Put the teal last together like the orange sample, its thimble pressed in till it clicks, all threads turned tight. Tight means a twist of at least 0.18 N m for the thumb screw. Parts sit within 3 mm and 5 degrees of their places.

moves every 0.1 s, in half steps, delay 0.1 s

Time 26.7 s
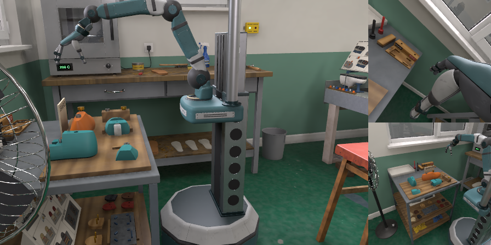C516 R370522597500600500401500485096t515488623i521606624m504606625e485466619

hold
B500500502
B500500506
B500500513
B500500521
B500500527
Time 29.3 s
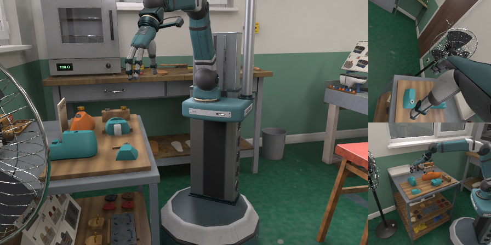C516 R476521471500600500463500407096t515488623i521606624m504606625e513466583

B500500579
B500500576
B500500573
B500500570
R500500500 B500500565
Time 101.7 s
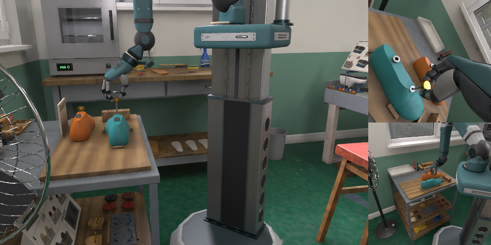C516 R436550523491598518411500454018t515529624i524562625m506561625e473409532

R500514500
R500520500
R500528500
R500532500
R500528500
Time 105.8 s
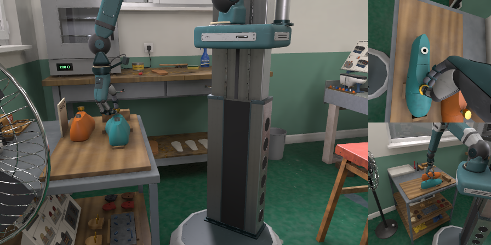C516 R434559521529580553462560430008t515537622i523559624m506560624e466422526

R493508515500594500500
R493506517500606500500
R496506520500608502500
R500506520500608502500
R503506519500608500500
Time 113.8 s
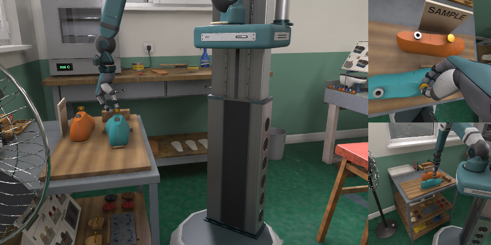C516 R433560525549580465435560546010t515533624i524558625m506559625e465420537

R521506508500618500500
R522506504500618498500
R522506500500618498500
R521506496500616498500
R520506492500616498500
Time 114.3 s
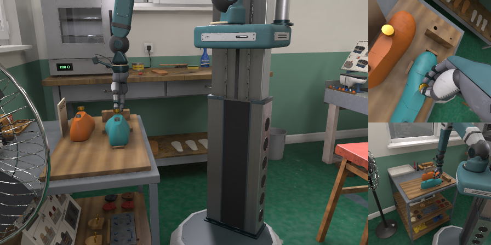C516 R436560526492580440510560579010t515533624i524558625m506559625e467417538

R519506487500618498500
R515506485500614500500
R509506485500588500500
R504504489500558498500
R501504494500530498500
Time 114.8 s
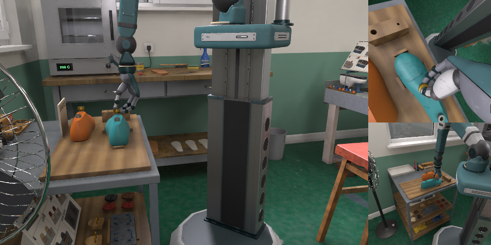C516 R438560525447579470569561539010t516533625i524558625m506558625e469415531

hold
hold
R498500502500484498500t501505499
R497496506500462498500t500502500i500499500m500499500
R492494509500430500500t500499500i500501500m500501500
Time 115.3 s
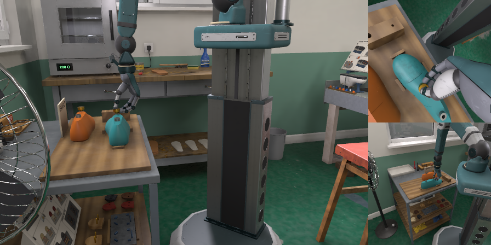C516 R438560525448580470569560540009t516533625i524558626m506558625e469415531

R488494512500402500500t499496500i500503500m500504500
R484498511500388500500t500495500i500504500m500505500
R480500508500384500500
R479500502500384500500t500499500i500503500
R480500498500384500500m500501500
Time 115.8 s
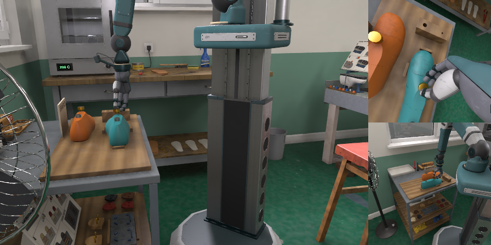C516 R436559527494580440509560579018t516529625i524562626m506562625e468415537

R483500495500384500500
R483500491500384500500
R484500487500384502500
R487500483500384502500
R492500480500384500500
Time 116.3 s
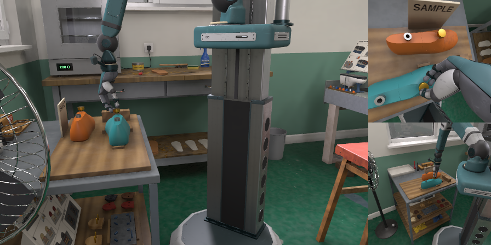C516 R433559525550580466434560544019t516530625i524563626m506563625e465419538

R496500481500384500500
R502500480500384500500
R506500481500384500500
R510500481500384500500
R513500484500384500500
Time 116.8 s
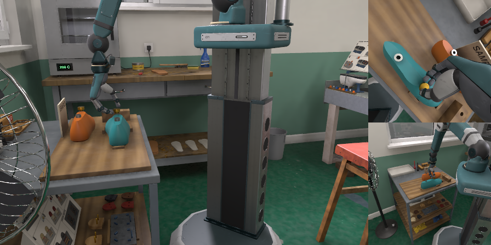C516 R433559522553580529430560462019t516530625i524563626m506563625e465422531

R515500487500386500500
R518500491500386500500
R519500496500384500500
R520500500500384500500
R522500504500384500500
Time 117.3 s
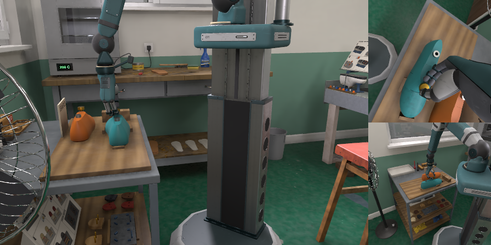C516 R436559521499580560501560420019t516530625i524563626m506563625e468420524

R519500508500386500500
R516500511500384498500
R513500515500384498500
R511502518500386500500
R504506519500390500500t500506500i500494500m500495500
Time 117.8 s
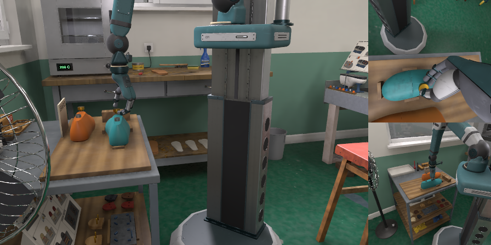C516 R438559522447580528571560463019t516530625i524563626m506563625e470416523

R499508514500416500500
R499508508500446500500t499506500i500494500m500495500
R499504504500474500500t499500500i500493500m500499500
Rt499507498i499497499m500498499
Rt500510497i499497498m500497499
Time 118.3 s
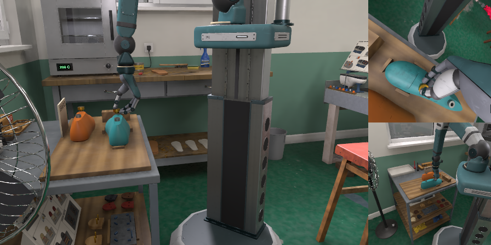C516 R439560524440580495579561507011t516531625i525557626m506558625e470416527

R496504497
R498504498500504500500m500498499
R499504496500518498500
R498504491500540498500
R494504487500574500500
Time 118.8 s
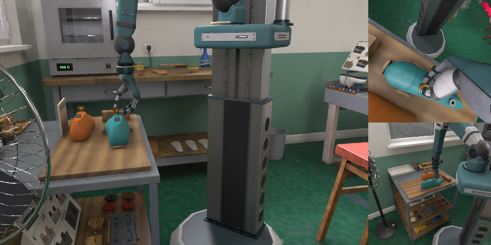C516 R439560524440580500580560499010t516533625i524557625m506558625e470416527

R493504482500602500500
R489506482500614500500
R485506485500618498500
R482504488500618498500
R481506492500616500500
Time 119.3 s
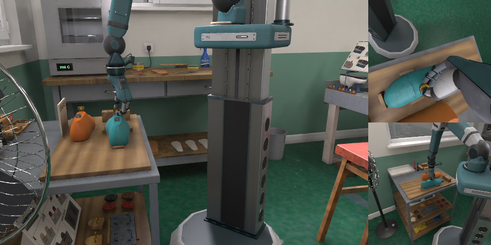C516 R438560522466580549546560435010t515533625i524556625m507559625e469418523

R480506496500618500500
R479506502500618500500
R480506506500618500500
R484504511500618500500
R485506513500618500500
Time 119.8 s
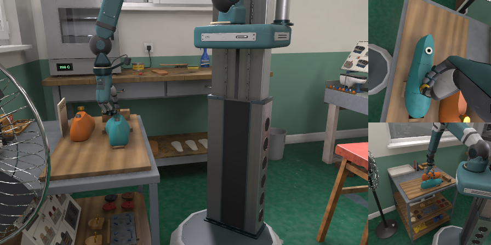C516 R435560521527580554465560429010t515533625i524556625m507559625e466422526

R489506516500618500500
R494506519500618502500t503508498m499496499
R498506522500618502500
R504506521500618500500
R508506520500618500500
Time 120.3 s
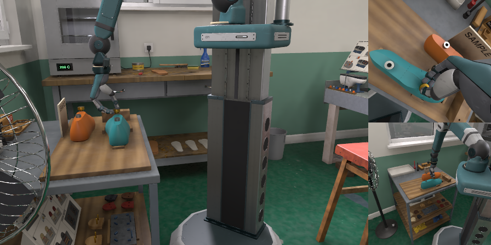C516 R433560524560580502420560498010t516533625i524557625m506559625e464422533

R513506519500618500500
R515506515500618498500
R518506512500618498500
R521506508500616500500
R524506504500616500500
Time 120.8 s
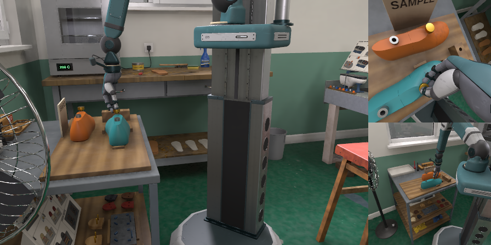C516 R434560526530580448460560569009t516533625i524557625m506558625e465419538

R522506500500618498500
R521506496500618498500
R520506492500618498500t500508498
R519506487500618498500
R515506485500612498500
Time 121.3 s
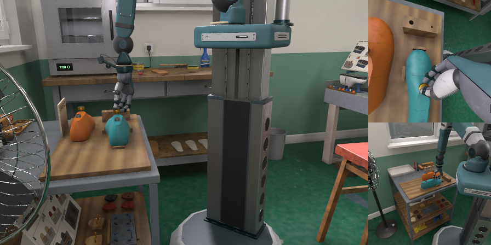C516 R437560526468580449542560568009t516533625i524557625m506558625e467416536

R511506486500588498500
R504506489500558500500
R501504492500530500500
R499504496500512498500
hold
